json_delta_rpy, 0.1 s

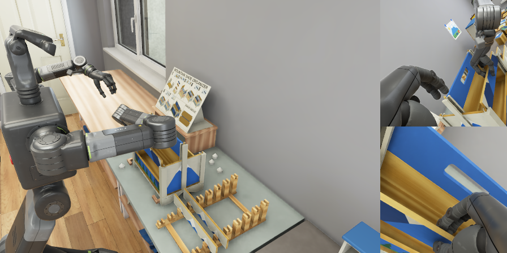R 406 47 1013, 0 0 -100, 100 -4 0, 4, tips 14 37 124, 24 55 126, 6 56 125, -10 40 59, -20 37 56. L 335 356 1183, 25 -43 -87, -43 75 -50, 60, tips 15 -9 124, 24 -84 125, 6 -84 125, -10 -40 66, -21 -39 60. Base. Camera -2 -944 1719, 48 73 -49, 85 -53 4

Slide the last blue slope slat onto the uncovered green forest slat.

{"right": {"position": {"x": 0.1, "y": -0.1, "z": -12.9}, "grip": 0.00}}
